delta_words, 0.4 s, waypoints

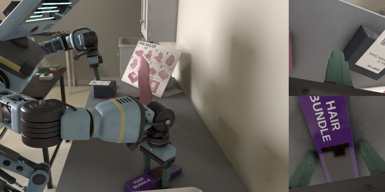R 46 521 676, -1 100 0, -63 -1 78, 76. L -239 400 1325, 17 99 3, -17 0 99, 0. Base. Camera 538, 1 35 94, 100 -2 0

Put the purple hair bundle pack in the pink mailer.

R right 0 tipaway 0 close 16 L right 0 B500500500
